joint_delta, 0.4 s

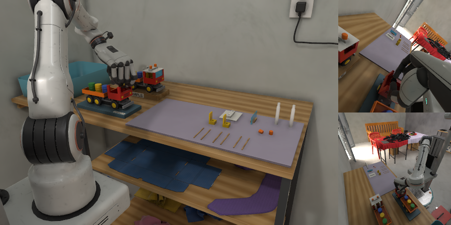R joints -39 26 84 -69 116 92, 550 227 106, 1 -3 -100, 3 -100 3, 4, tips 25 48 155, 26 84 157, 9 63 92, -14 60 81, -31 58 74. Torso joints 375. Base. Camera -258 -545 465, 76 51 -40, 55 -84 -3

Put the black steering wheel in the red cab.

R510484509531475503496t501504498i501497499m500500501r500500500l501500500 B500500500
